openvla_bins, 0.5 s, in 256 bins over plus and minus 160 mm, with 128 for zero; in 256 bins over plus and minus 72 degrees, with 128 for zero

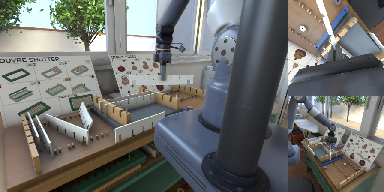R 90 -90 788, -1 96 30, 15 29 -94, 5. Base. Camera 317, 2 -96 -29

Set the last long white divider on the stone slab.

68 153 65 129 86 115 0 128 128 128
